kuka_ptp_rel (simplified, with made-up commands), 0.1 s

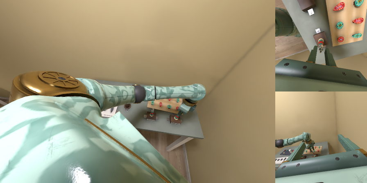R joints -18 33 37 141 -102 63 -49, 355 -279 444, 75 66 -7, 66 -75 1, 110. L joints 48 8 -55 72 81 -119 2, 476 57 136, 0 -1 -100, 100 6 0, 26. Torso joints 532. Base. Head 45 50. Camera 74 54 686, 45 46 -77, 71 -70 0

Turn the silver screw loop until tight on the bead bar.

R: PTP_REL {A1 0.07, A2 0.07, A3 0.08, A4 0.04, A5 0.00, A6 0.04, A7 0.14}
L: PTP_REL {A1 -0.80, A2 -0.51, A3 1.67, A4 0.19, A5 -0.71, A6 -1.16, A7 11.73}
